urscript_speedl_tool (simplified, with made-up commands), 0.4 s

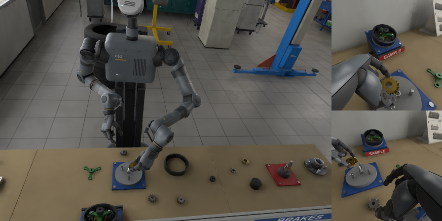R -157 935 897, 55 80 -22, -47 8 -88, 35, tips 17 11 124, 27 82 125, 6 44 75, -13 40 67. L -37 934 716, -54 83 13, 13 -7 99, 25, tips 16 -17 123, 26 -72 125, 6 -45 63, -14 -43 56. Base. Camera 1034, 8 62 78, 99 -13 0

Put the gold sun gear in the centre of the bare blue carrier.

right: speedl(in_tool([0.000, 0.000, 0.000, 0.00, 0.00, 0.00]), a=5)
right: rq_move(162)
right: set_thumb([0.000, 0.000, 0.000])
right: set_index([0.000, 0.000, 0.000])
right: set_middle([0.000, 0.000, 0.000])
right: set_ring([0.000, 0.000, 0.000])
left: speedl(in_tool([0.054, 0.003, 0.050, -0.01, 0.00, 0.00]), a=5)
left: rq_move(227)
left: set_thumb([0.000, 0.000, 0.000])
left: set_index([0.000, 0.000, 0.000])
left: set_middle([0.000, 0.000, 0.000])
left: set_ring([0.000, 0.000, 0.000])
set_base([0.000, 0.000, 0.000])
